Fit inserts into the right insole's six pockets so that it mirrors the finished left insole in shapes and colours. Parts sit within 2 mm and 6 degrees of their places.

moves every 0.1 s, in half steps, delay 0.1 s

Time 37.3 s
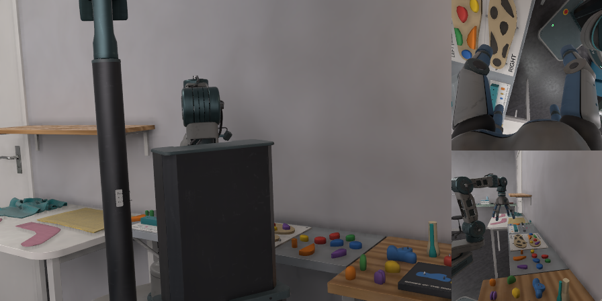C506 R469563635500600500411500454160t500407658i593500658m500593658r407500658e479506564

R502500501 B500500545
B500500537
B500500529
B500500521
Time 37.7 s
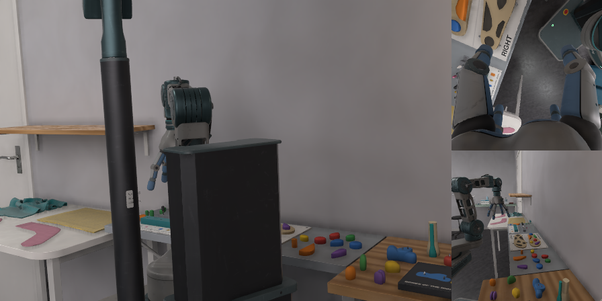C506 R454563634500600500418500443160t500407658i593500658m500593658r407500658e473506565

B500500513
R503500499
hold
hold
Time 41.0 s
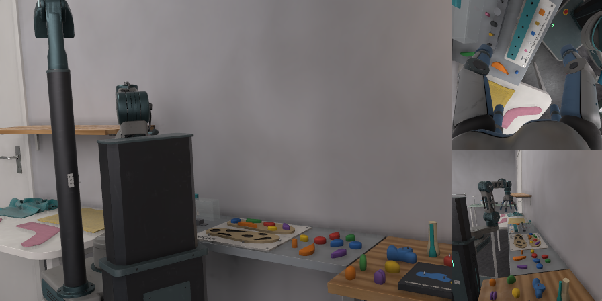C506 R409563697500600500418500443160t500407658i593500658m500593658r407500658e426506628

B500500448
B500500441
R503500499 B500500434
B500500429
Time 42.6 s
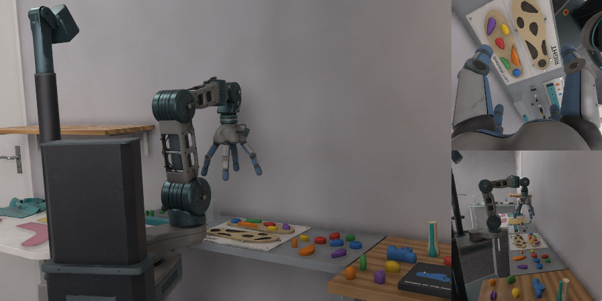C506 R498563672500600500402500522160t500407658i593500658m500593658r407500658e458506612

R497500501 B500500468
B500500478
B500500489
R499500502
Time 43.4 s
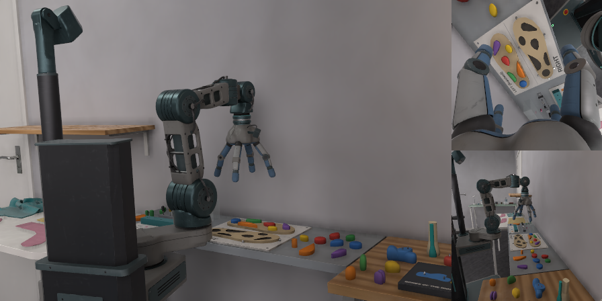C506 R506563664500600500405500532160t500407658i593500658m500593658r407500658e461506608

Rt500508502i496500501m500496501
Rt500523506i487500505m500487505
Rt500523505i487500504m500487504
Rt500523504i487500504m500487504
Rt500523501i487500503m500487503
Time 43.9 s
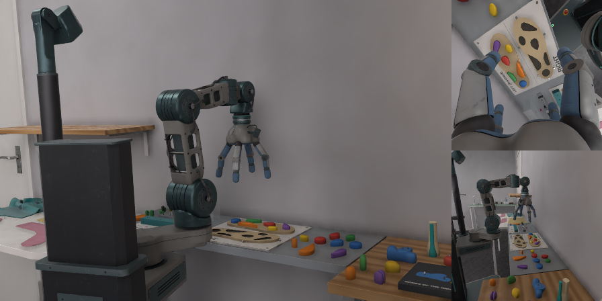C506 R506563664500600500405500532139t500426662i585500661m500585661r407500658e461506608

Rt500522500i487500503m500487503
Rt500517498i487500502m500487502
Rt500512497i486500502m500486502
Rt500509497i486500501m500486501
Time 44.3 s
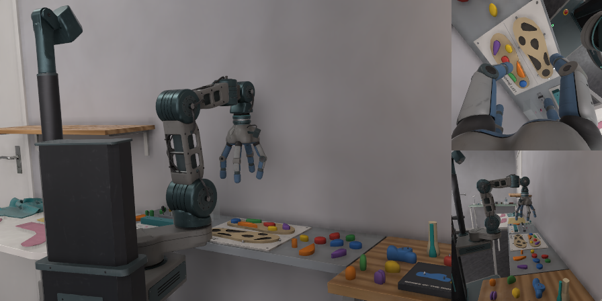C506 R506563664500600500405500532099t500453663i570500664m500570664r407500658e461506608

Rt500509497i487500501m500486501
Rt500507497i491500500m500486500
Ri493500500m500486500
Ri495500499m500487499r499500499
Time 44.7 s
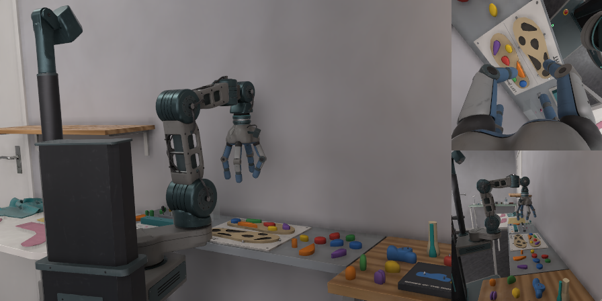C506 R506563664500600500405500532071t500464659i555500665m500554665r407500658e461506608

Ri496500499m500487498r513500504
Ri497500499m500487498
Ri496500499m500487498r513500504
Ri496500499m500487497r513500503
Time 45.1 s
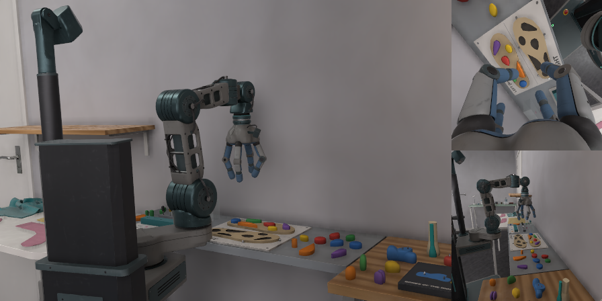C506 R506563664500600500405500532054t500466658i550500664m500538664r415500660e461506608

Ri496500499m500487497r513500503
Ri496500499m500487496r513500503
Ri497500499m500488496r514500502
Ri497500498m500488495r514500501
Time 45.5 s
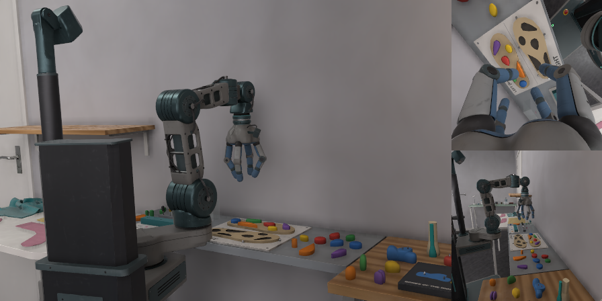C506 R506563664500600500405500532039t500466658i546500663m500523660r429500664e461506608

Ri497500499m500488495r514500501
Ri497500498m500488494r514500500
Ri496500499m500489494r514500500
Ri496500498m500489493r513500499
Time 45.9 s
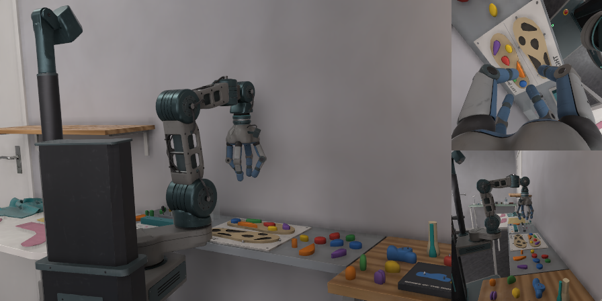C506 R506563664500600500405500532025t500466658i542500661m500509655r445500665e461506608

R501500498i496500498m500489493r513500499
R505506494500504500500m500490493r513500498
R515512485500510500500i497500498m500490492r513500498
R527524469500518500500m500490492r513500497
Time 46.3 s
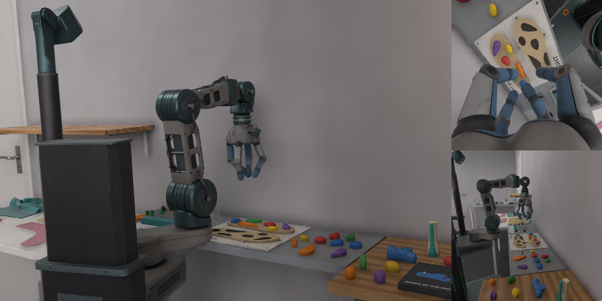C506 R507563663500600500406500533012t500466658i537500659m500497647r461500664e461506608

R541534456500526500500i498500499m500491492r513500497
R553544442500534500500m500491491r513500496
R559552434500538500500m500491491r512500496
R562554429500540500500m500493492r512500495
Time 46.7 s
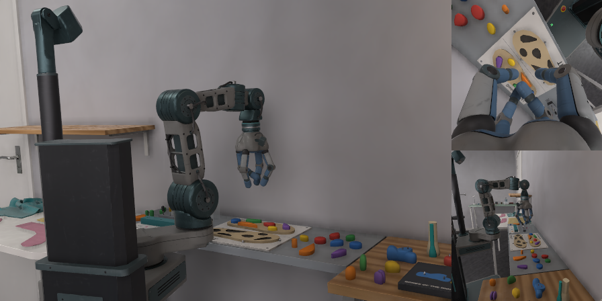C506 R515570655500600500413500549001t500466658i535500658m500486637r476500661e462505606

R565554428501542498500m500496494r512500495
R564554430499542497500m500498495r512500494
R562554429498540499500m500498496r511500494
R562554429498540499500m500498496r511500494
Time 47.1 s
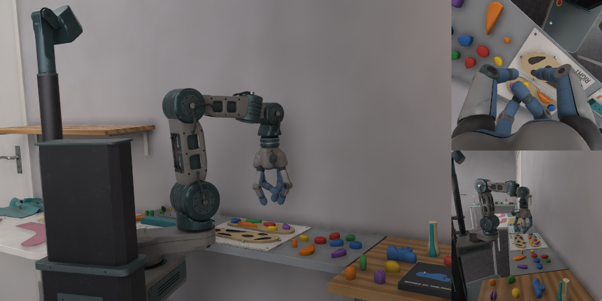C506 R528582640499600500431499573000t500466658i535500658m500479629r490500655e466505605

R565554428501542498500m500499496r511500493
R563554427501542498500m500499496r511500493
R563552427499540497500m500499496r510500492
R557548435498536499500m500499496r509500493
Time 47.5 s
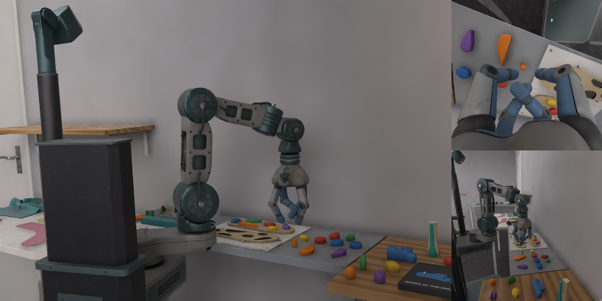C506 R541593624499600501456499590000t500466658i535500658m500477624r503500647e476505604

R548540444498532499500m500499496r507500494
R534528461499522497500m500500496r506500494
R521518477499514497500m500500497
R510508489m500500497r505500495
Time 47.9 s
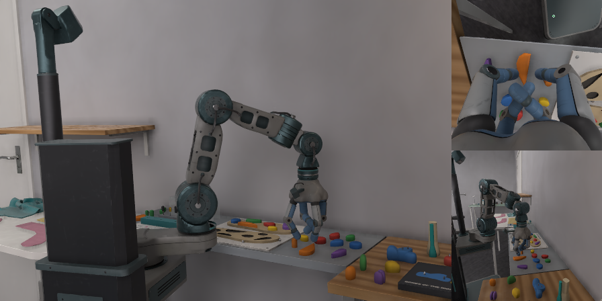C506 R551602612499600500477500597000t500466658i535500658m500476618r508500643e486507602

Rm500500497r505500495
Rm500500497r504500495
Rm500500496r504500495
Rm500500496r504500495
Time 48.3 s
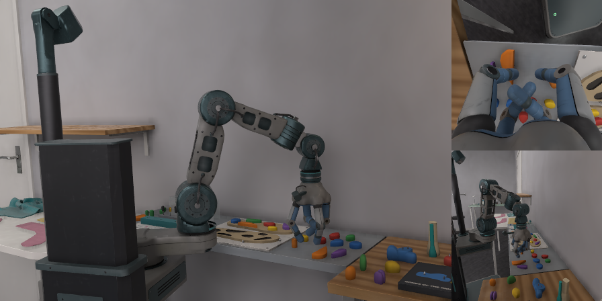C506 R552603611500600500480500598000t500466658i535500658m500475613r511500640e488507602

R504498497m500500496r504500495
R510496489m500500496r503500495
R522494475m500501496r503500495
R535492459m500501496r503500495
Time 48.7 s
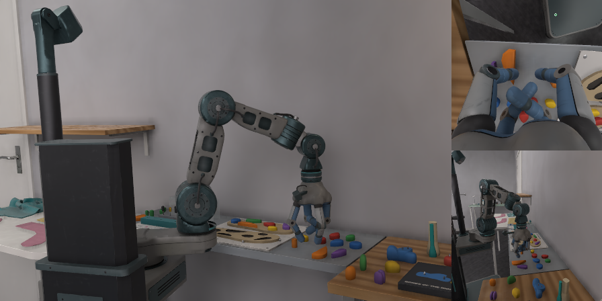C506 R553602610500600500480500598000t500466658i535500658m500475607r513500636e488507602

R550492443m500501496r503500495
R561496430m500501496r503500495
R556512437m500501496r503500495
R538534457m500501497r502500495
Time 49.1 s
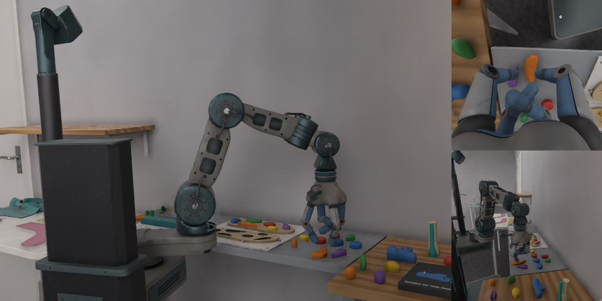C506 R563601599500600500480500598000t500466658i535500658m500476601r515500632e496510597

R520544479r502500496
R508538493
R500522500
R496508503
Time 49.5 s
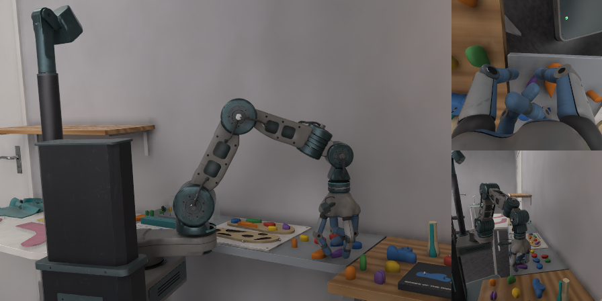C506 R569608593500600500479500598000t500466658i535500658m500477598r516500629e503514594

R496502507
R496500512
R494500515
R492498516
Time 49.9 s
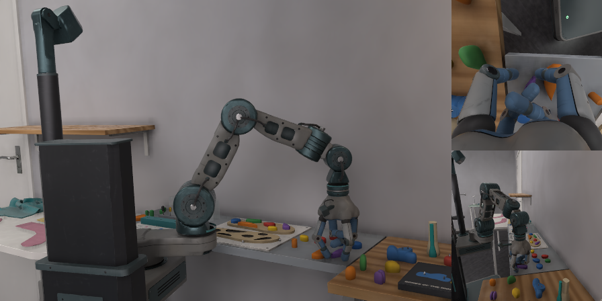C506 R568610594500600500480500598000t500466658i535500658m500477598r516500629e503513595

R494498512
R495500509
R498496504
R500484500
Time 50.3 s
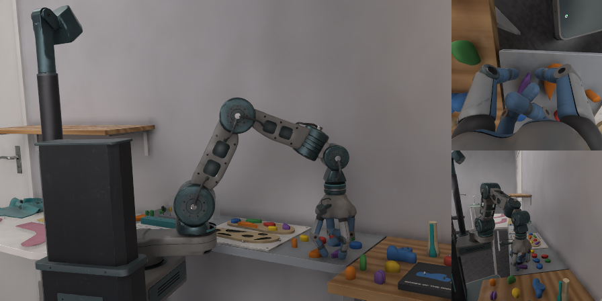C506 R567610597500600500480500598000t500466658i535500658m500477598r516500629e502513596

R500476496
R500472496
R501478498
hold
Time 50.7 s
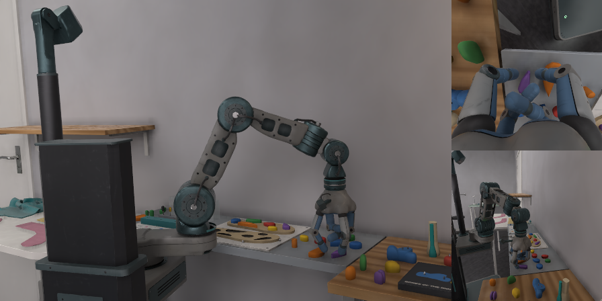C506 R567605597500600500480500598000t500466658i535500658m500477598r516500629e500512596

hold
hold
R494494508
R487488516
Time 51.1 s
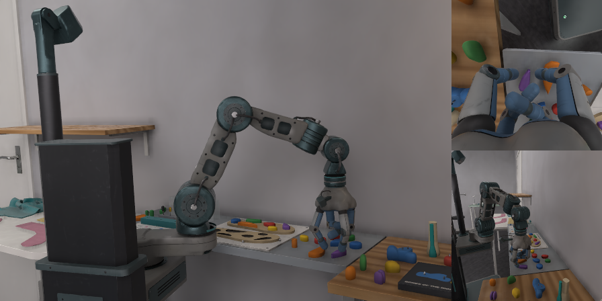C506 R567604597500600500480500598000t500466658i535500658m500477598r516500629e500512596

R472490533
R462496543
R464500540
R474502527
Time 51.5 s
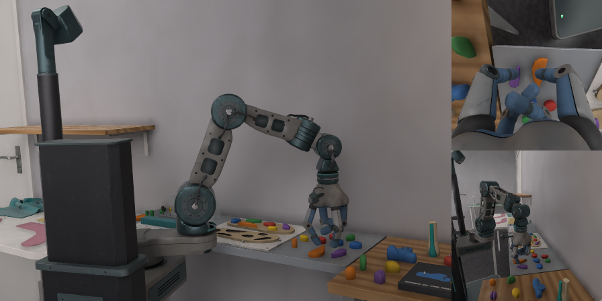C506 R562603603500600500480500598000t500466658i535500658m500477598r516500629e495510599

R486502513
R495500504
hold
hold
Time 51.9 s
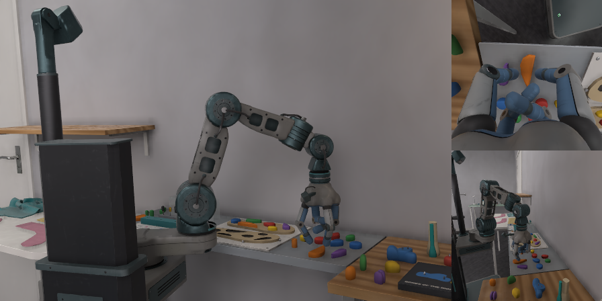C506 R558603606500600500480500598000t500466658i535500658m500477598r516500629e492509600

hold
R500506500500502500500
R500514500500504500500
R500524500500506500500
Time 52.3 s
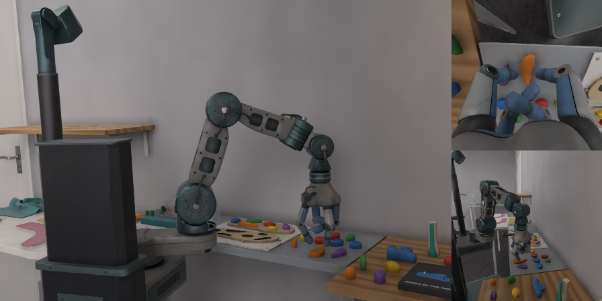C506 R558603606500600500480500598000t500466658i535500658m500477598r516500629e493509600

R501530498500506500500
R501526498500504500500
R500518500
R500508500
